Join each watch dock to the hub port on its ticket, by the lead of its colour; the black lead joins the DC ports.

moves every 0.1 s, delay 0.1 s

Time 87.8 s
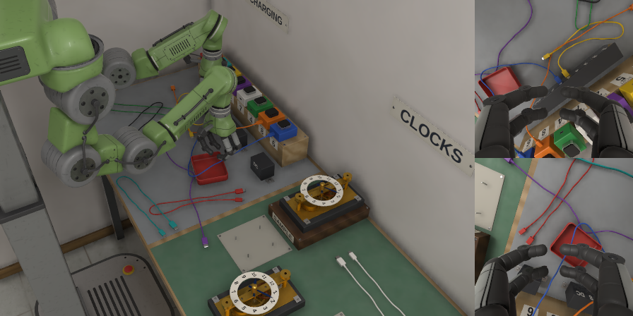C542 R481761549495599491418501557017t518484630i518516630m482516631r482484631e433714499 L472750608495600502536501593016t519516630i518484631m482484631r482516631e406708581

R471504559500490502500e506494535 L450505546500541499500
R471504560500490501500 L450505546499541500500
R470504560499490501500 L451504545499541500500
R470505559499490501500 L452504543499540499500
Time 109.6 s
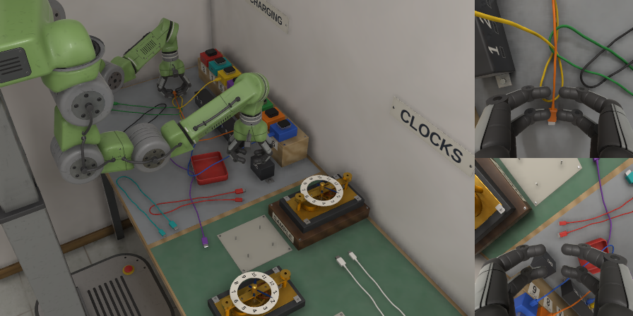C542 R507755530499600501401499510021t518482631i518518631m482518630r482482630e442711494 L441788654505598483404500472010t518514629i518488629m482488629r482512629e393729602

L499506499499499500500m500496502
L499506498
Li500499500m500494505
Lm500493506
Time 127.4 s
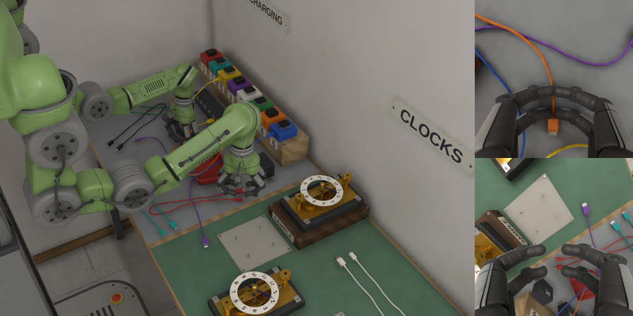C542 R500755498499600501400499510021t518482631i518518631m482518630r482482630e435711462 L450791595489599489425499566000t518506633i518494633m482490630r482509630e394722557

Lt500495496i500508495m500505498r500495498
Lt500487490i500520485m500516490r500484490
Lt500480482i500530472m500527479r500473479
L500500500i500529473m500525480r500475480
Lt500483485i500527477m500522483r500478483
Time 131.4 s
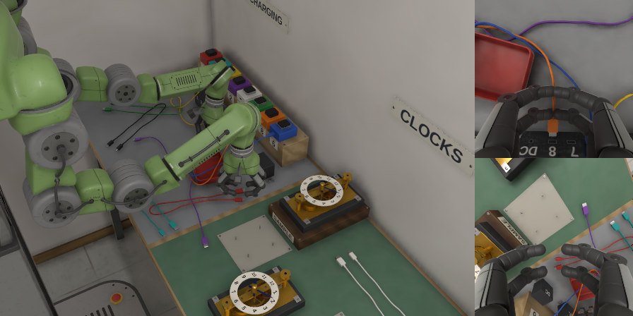C542 R500755498499600501400499510021t518482631i518518631m482518630r482482630e435711462 L472784585481597489451500587000t518504631i518496631m482493629r482507629e416709559

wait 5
L499498500
hold
hold
hold
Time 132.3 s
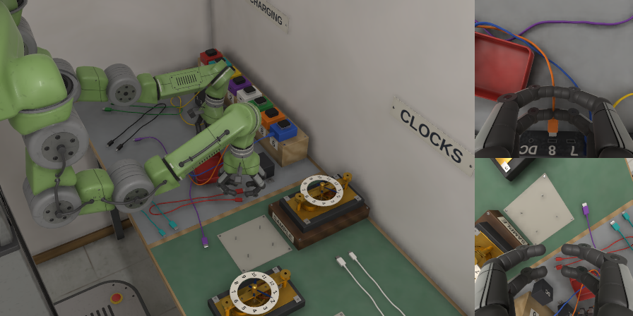C542 R500755498499600501400499510021t518482631i518518631m482518630r482482630e435711462 L473784585481597489451500587000t518504631i518496631m482493629r482507629e416709559

L502500501502500498500
L504501502503500495500
L504502502502500496500
L502502501501500498500
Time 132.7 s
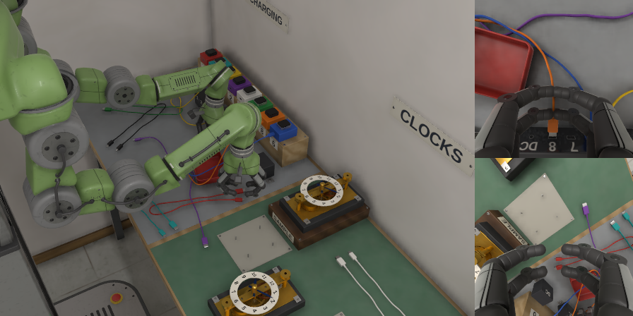C542 R500755498499600501400499510021t518482631i518518631m482518630r482482630e435711462 L474785586485598492451500587000t518504631i518496631m482493629r482507629e414710558

L502501501
L502502501
L502502501
L501502501
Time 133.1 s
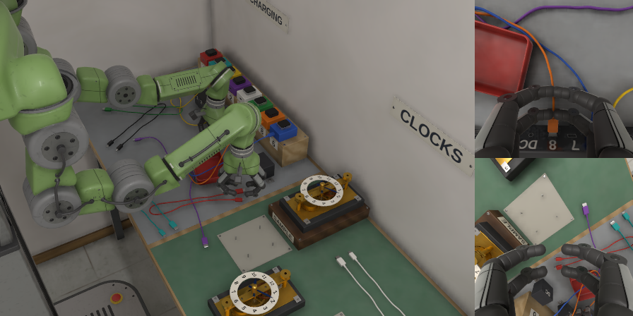C542 R500755498499600501400499510021t518482631i518518631m482518630r482482630e435711462 L476786586485599492451500587000t518504631i518496631m482493629r482507629e416710559

L501500501
L502498502
L503497502
L505496503
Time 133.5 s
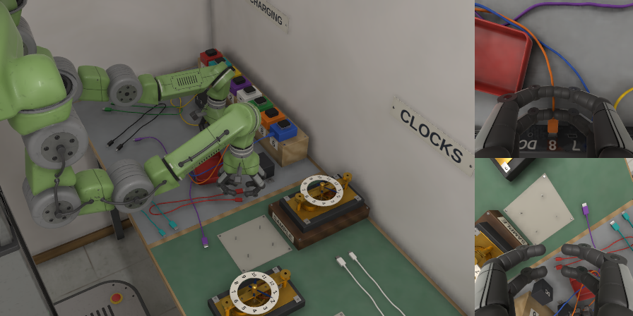C542 R500755498499600501400499510021t518482631i518518631m482518630r482482630e435711462 L476786587485599492451500587000t518504631i518496631m482493629r482507629e417709560

L507496504
L508495505e510486505
R500500500 L508495506e509486505
L509495506e508489504
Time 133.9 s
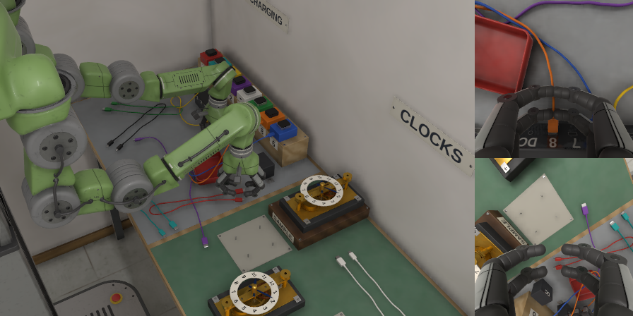C542 R500755498499600501400499510021t518482631i518518631m482518630r482482630e435711462 L478785587485599492451500587000t518504631i518496631m482493629r482507629e419706561

L506497504e506494503
Le504496502
Lr500469470
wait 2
L506495504
L507494505
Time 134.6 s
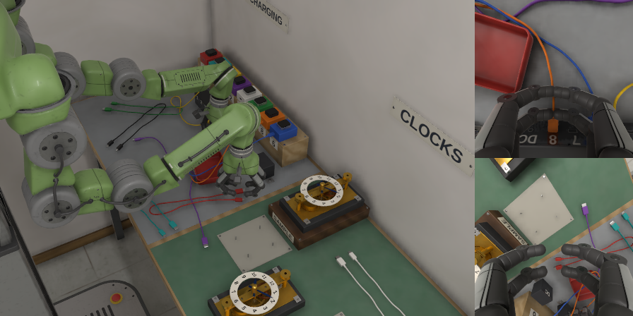C542 R500755498500600501400499510021t518482631i518518631m482518630r482482630e435711462 L478786587485598491451500587000t518504631i518496631m482493629r482507629e420705561

L508494505
L509494506
hold
hold
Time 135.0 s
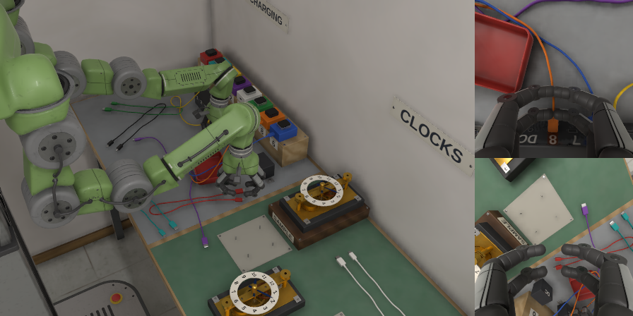C542 R500755498500600501400500510021t518482631i518518631m482518630r482482630e435711462 L478786587484598491451500587000t518504631i518496631m482493629r482507629e421705562

hold
L503497503501500500500t500479481i500532469m500529474r500471474
L499499500500500500500t500491490i500518484m500516487r500484487
L498499499t500506498i500497496m500499498r500502498
L497498499t501511500i500488499m500491501r500509501
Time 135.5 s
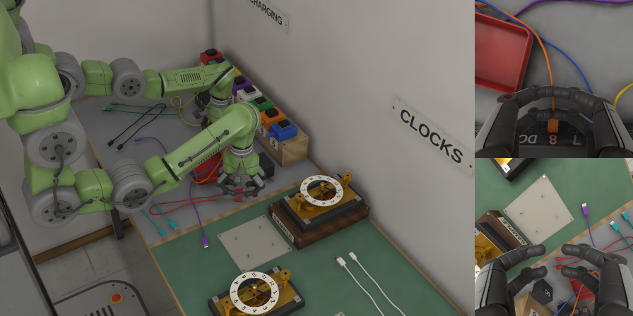C542 R501755498499600501400499510021t518482631i518518631m482518630r482482630e435711462 L478786587485598491451500587000t518505630i518496631m482493629r482507629e419706561

L495490497i500488501m500490502r500510502
L491479495m500490503r500510503
L487466496500497500500m500496501r500504501
L482459500500493501500m500499500r500501500
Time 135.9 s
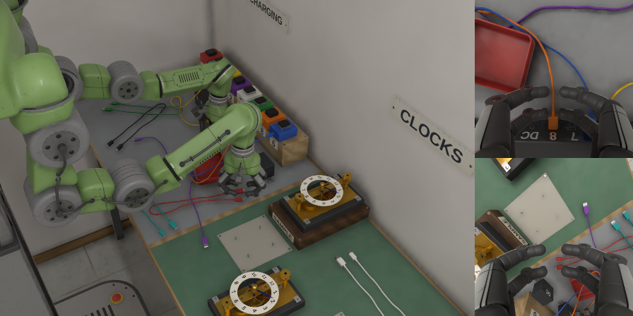C542 R501755498499600501400499510021t518482631i518518631m482518630r482482630e435711462 L476780586485598491451500587014t519515630i518485630m482483631r482517631e414707559

L468468510500482501500m500501500r500499500
L454482519500470501500
L446493524499463500500m500501500
L445497526500461500500
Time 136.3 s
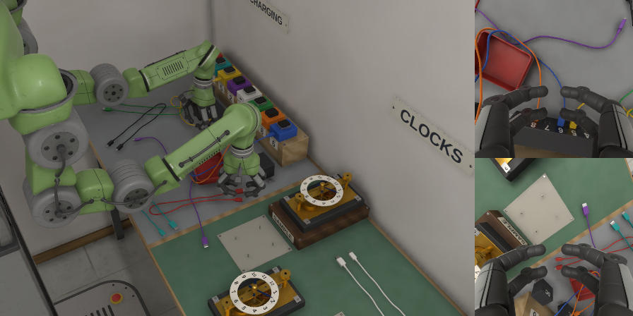C542 R500755498499600501400499510021t518482631i518518631m482518630r482482630e435711462 L461768592489599487426500567015t519516630i518484631m482483631r482517631e400711559

L445500527500461501500
L446501527500461501500
L446501528500461501500
L447500529500462501500
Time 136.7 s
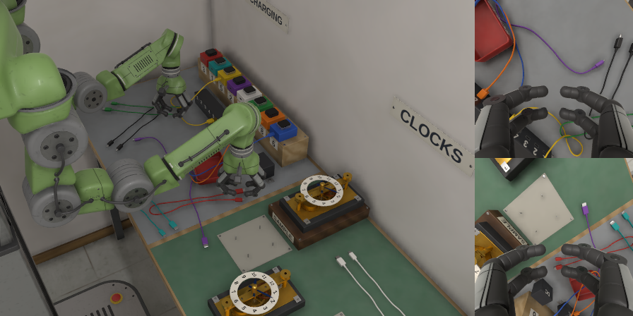C542 R500755498499600501400499510021t518482631i518518631m482518630r482482630e435711462 L438768603498599483401501515015t519516630i518484631m482484631r482516631e384717559

L447500530500462501500
L447500530500462501500
L447500531501462501500
L446500531501462502500
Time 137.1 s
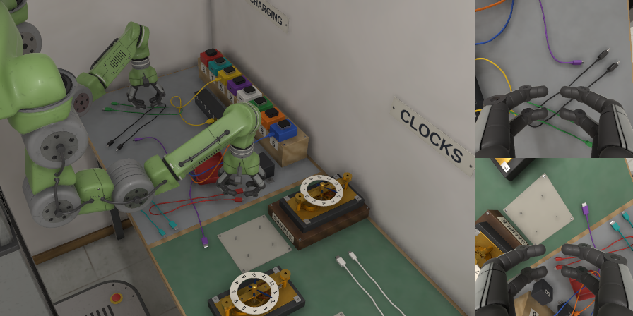C542 R500755498499600501400499510021t518482631i518518631m482518630r482482630e435711462 L416768617507599485409501459015t519516630i518484631m482484631r482516631e374721560

L446500532501462502500
L448503532501463501500
L456513527501470501500
L466523520500477501500
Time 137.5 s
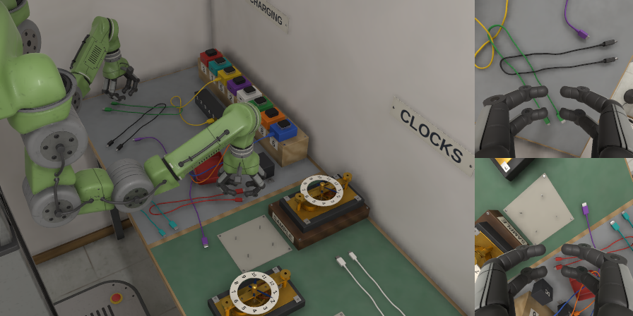C542 R500755498499600501400499510021t518482631i518518631m482518630r482482630e435711462 L394770631513599491444500417015t519516630i518484631m482484631r482516631e367725564

L481524511500487501500
L493520504501495500500
L499511499
L500503498
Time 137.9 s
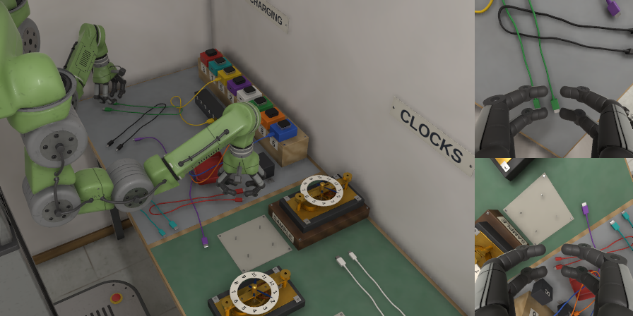C542 R500755499499600501400499510021t518482631i518518631m482518630r482482630e435711462 L387779636514599493459499409015t519516630i518484631m482484631r482516631e365728565

hold
hold
hold
hold
hold
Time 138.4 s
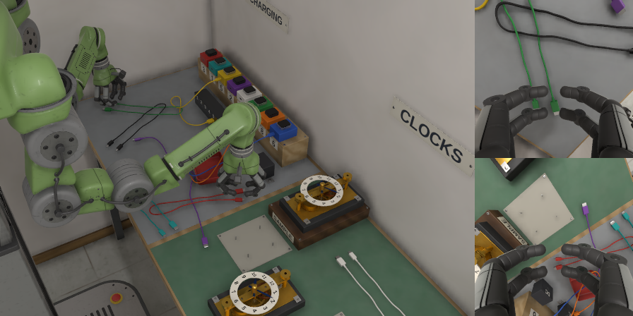C542 R500755498499600501400499510021t518482631i518518631m482518630r482482630e435711462 L387780636514599493459500409015t519516630i518484631m482484631r482516631e365728564

L501499499
hold
hold
hold
L500503499
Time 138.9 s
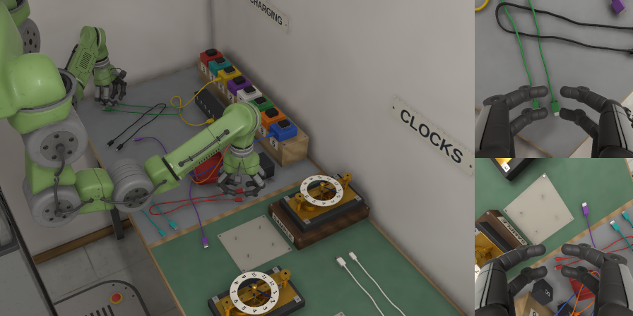C542 R500755498499600501400499510021t518482631i518518631m482518630r482482630e435711462 L387780636514599493459500409015t519516630i518484631m482484631r482516631e365728565

L501508499
L501513499
L501517498
L501518498
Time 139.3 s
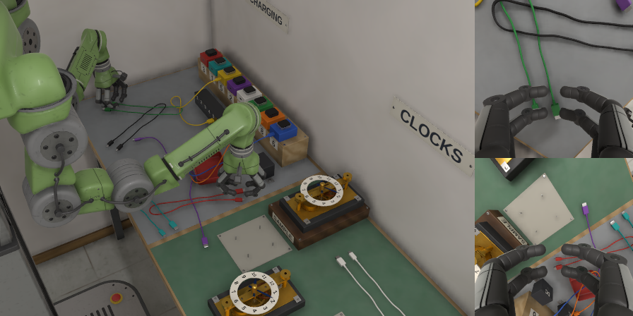C542 R500755498499600501400499510021t518482631i518518631m482518630r482482630e435711462 L388784636514599493459500409015t519516630i518484631m482484631r482516631e365729564

L501516499501500500500
L500511499
L499506499
L499502499
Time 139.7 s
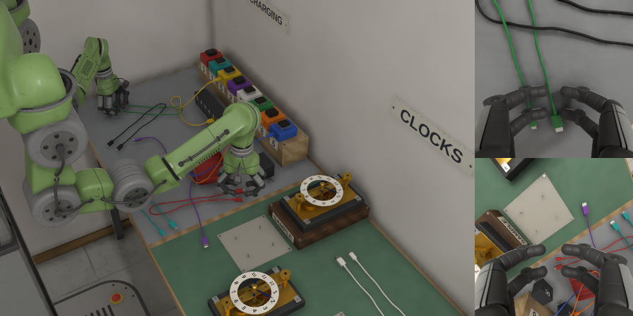C542 R500755498499600501400499510021t518482631i518518631m482518630r482482630e435711462 L388791636514599494459500409015t519516630i518484631m482484631r482516631e366731564

L500501499
hold
hold
L499500499
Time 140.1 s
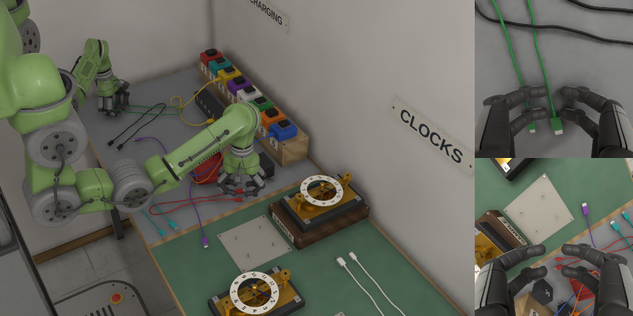C542 R500755498499600501400499510021t518482631i518518631m482518630r482482630e435711462 L388791636514599494459500409015t519516630i518484631m482484630r482516631e366731564

hold
Lt500497500i500504500m500504500r500496500
Lt500495500i500505500m500505500r500495500
L498500499i500505500r500495500
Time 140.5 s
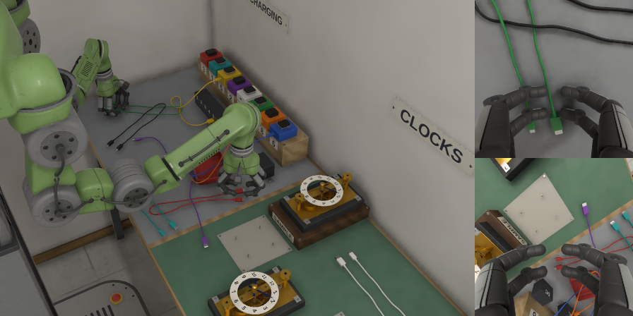C542 R500755498499600501400499510021t518482631i518518631m482518630r482482630e435711462 L388791636514599494459500409013t519514630i518485631m482485630r482515631e366731564

Lt500496500i500505500m500505500r500495500
Lt500497500i500505500m500505500r500495500
Lt500497500i500505500m500505500r500495500
Lt500496500i500505500m500505500r500495500
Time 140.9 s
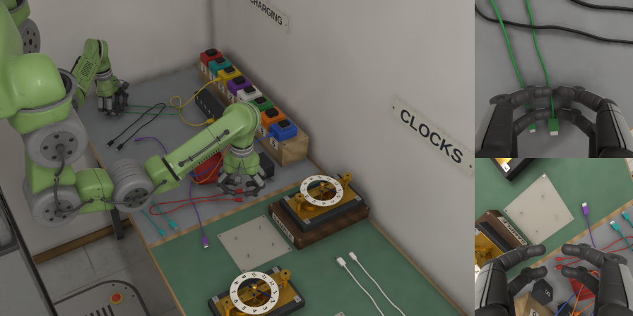C542 R500755498499600501400499510021t518482631i518518631m482518630r482482630e435711462 L388791636514599494459500409002t519509631i518491631m482491630r482509630e365731564

Lt500496500i500505500m500499500r500501500
Lt500496500i500505500m500499500r500501500
Lt500495499i500506499
L500500499t500495499
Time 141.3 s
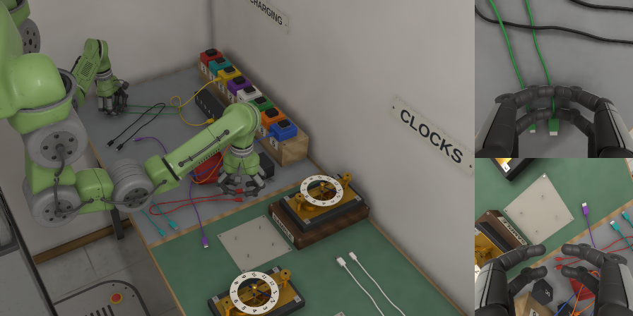C542 R500755498499600501400499510021t518482631i518518631m482518630r482482630e435711462 L388791636514599494459500409000t519506632i518494633m482491630r482509630e365731564

Lt500494499
Lt500498497i500505496m500502499r500498499
Lt500490492i500516488m500513492r500487492
Lt500482484i500528476m500525482r500476482
